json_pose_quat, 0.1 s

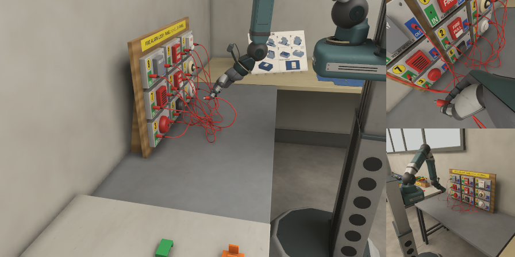R 498 212 1036, 35 78 -52, 58 -61 -54, 1, tips 16 36 125, 16 59 125, 7 45 64. Base. Camera 155 1236 1442, 34 -83 -45, -93 -36 -4
{"arm": {"position": [0.498, 0.212, 1.036], "rotation": [0.390, -0.848, -0.203, -0.297], "gripper": 0.001, "thumb": [0.016, 0.036, 0.125], "index": [0.016, 0.059, 0.125], "middle": [0.007, 0.045, 0.064]}, "base": [0.000, 0.000, 0.000]}

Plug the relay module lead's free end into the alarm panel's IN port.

{"arm": {"position": [0.524, 0.172, 1.062], "rotation": [0.389, -0.864, -0.115, -0.297], "gripper": 0.000, "thumb": [0.017, 0.051, 0.120], "index": [0.018, 0.046, 0.121]}}
